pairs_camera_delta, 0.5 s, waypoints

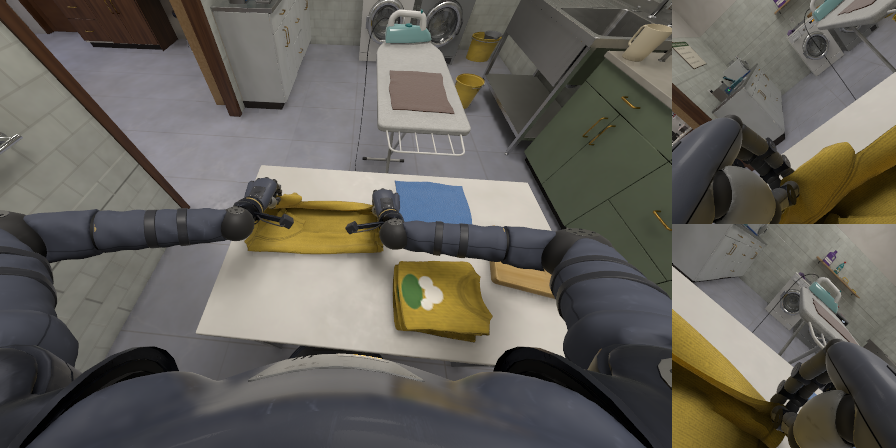R 131 -55 734, 4 12 99, -1 -99 12, 0, tips 15 46 121, 20 58 126, 4 55 124, -12 51 122, -28 53 110. L -179 -77 683, 4 13 99, -10 99 -12, 0, tips 18 -45 121, 19 -60 126, 4 -54 124, -13 -51 122, -28 -53 110. Base. Head 0 57. Camera 631, 0 -54 -84

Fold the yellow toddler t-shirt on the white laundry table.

R: position x=+0 y=+6 z=-1 rotation rx=+4.3 ry=+0.4 rz=-0.3 thumb thumb_x=+3 thumb_y=+20 thumb_z=-10 index index_x=+0 index_y=-16 index_z=-6 middle middle_x=+0 middle_y=-6 middle_z=-3 ring ring_x=+0 ring_y=+0 ring_z=+0 little little_x=+0 little_y=+0 little_z=+0 | L: position x=-2 y=+28 z=-2 rotation rx=+4.0 ry=+0.3 rz=+0.5 thumb thumb_x=+1 thumb_y=-19 thumb_z=-10 index index_x=+0 index_y=+19 index_z=-8 middle middle_x=+1 middle_y=+4 middle_z=-3 ring ring_x=+0 ring_y=+0 ring_z=+0 little little_x=+0 little_y=+0 little_z=+0 | base forward=+0 left=+0 turn_left=+0.0 | head pan=-0.1 tilt=+0.0
